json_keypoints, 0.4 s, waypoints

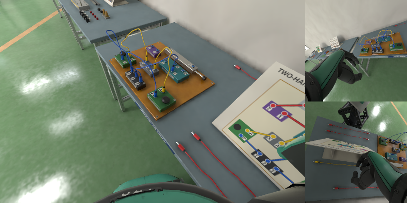R 211 -620 1129, -11 -42 -90, -2 91 -42, 6, tips 17 32 106, 18 62 107, 6 43 74, -10 40 66, -22 39 60. L 427 316 1135, 12 -28 -95, -82 51 -26, 31, tips 15 -24 124, 23 -70 125, 6 -70 125, -10 -40 66, -21 -39 60. Base. Head -11 49. Camera 116 -16 1316, 57 -13 -81, -20 -98 2
{"right": {"points": [224.4, -569.7, 1237.5, 211.5, -631.4, 1134.5, 211.0, -607.7, 1123.7], "thumb": [17.5, 31.7, 106.2], "index": [18.3, 62.3, 107.4], "middle": [6.3, 43.4, 74.2], "ring": [-9.9, 40.4, 66.3], "little": [-21.7, 39.1, 59.9]}, "left": {"points": [412.4, 349.8, 1248.9, 406.2, 328.8, 1128.2, 448.3, 302.8, 1141.5], "thumb": [15.1, -23.9, 124.4], "index": [23.3, -69.9, 125.2], "middle": [5.9, -70.3, 125.2], "ring": [-9.9, -40.0, 66.5], "little": [-20.8, -39.3, 59.7]}, "base": [0.0, 0.0, 0.000], "head": [-0.198, 0.852]}

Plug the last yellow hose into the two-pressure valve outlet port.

{"right": {"points": [225.2, -568.8, 1237.8, 212.3, -630.6, 1134.9, 211.8, -606.8, 1124.0], "thumb": [17.5, 31.4, 106.4], "index": [18.2, 62.4, 107.4], "middle": [6.3, 43.0, 73.9], "ring": [-9.9, 40.5, 66.3], "little": [-21.5, 39.1, 59.9]}, "left": {"points": [413.5, 350.8, 1248.3, 406.9, 329.7, 1127.6, 449.4, 303.5, 1140.9], "thumb": [14.9, -23.1, 124.4], "index": [23.3, -70.0, 125.2], "middle": [5.9, -70.0, 125.4], "ring": [-10.0, -40.0, 66.5], "little": [-21.0, -39.4, 59.5]}, "base": [-13.3, -20.4, 0.056]}
